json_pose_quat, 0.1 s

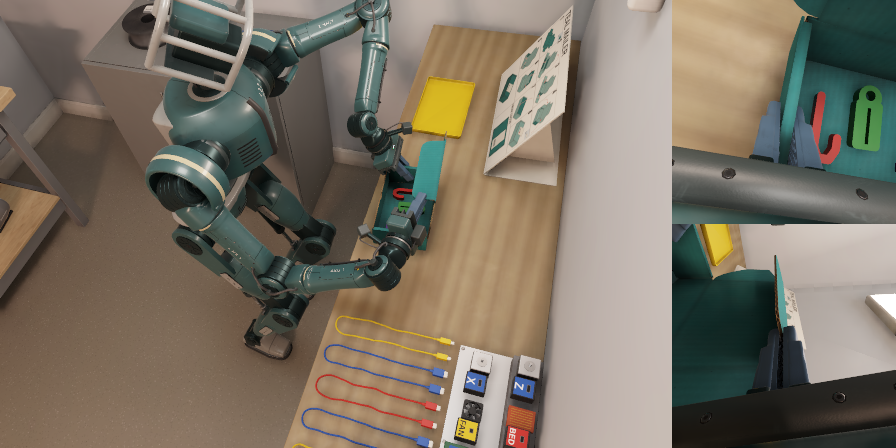R 547 -51 189, 15 99 4, -19 -1 98, 2. L 470 140 38, 58 5 -81, 10 -100 0, 9. Base. Camera 703 -816 1198, -26 52 -81, 94 33 -9
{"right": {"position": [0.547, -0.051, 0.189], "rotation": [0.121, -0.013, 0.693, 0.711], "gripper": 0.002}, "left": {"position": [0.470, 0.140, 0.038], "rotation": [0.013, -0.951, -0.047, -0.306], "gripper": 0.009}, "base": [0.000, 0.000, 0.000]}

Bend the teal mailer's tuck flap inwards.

{"right": {"position": [0.531, -0.053, 0.203], "rotation": [0.005, 0.109, 0.710, 0.695], "gripper": 0.016}, "left": {"position": [0.469, 0.141, 0.037], "rotation": [0.014, -0.952, -0.051, -0.302], "gripper": 0.000}}
